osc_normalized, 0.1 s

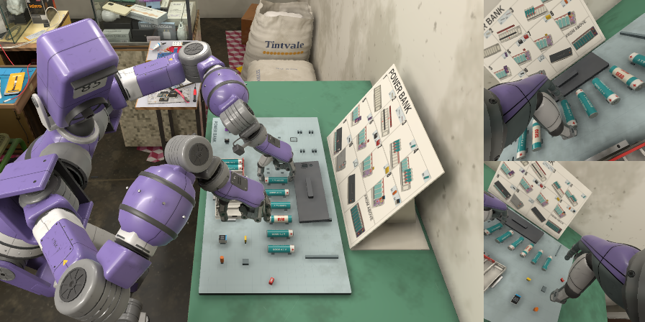R 509 -225 161, 0 -1 -100, 100 0 0, 51, tips 15 2 124, 15 92 126, 6 44 75, -10 41 66. L 593 25 31, 0 1 -100, -100 1 0, 40, tips 15 -8 125, 15 -83 126, 7 -43 72, -10 -40 64. Base. Camera 509 -857 911, -1 73 -68, 100 0 -1

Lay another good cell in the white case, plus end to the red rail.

[0.000, 0.000, 0.000, 0.000, 0.000, 0.000, -0.07, 0.000, 0.000, 0.000, 0.000, 0.000, 0.000, 0.000, 0.000, 0.000, 0.000, 0.000, 0.000, 0.000, 0.001, 0.026, 0.000, 0.000, 0.000, 0.48, 0.001, -0.007, 0.000, 0.000, 0.010, -0.005, 0.000, 0.000, -0.006, 0.000, 0.000, -0.006, 0.000, 0.000, 0.000]
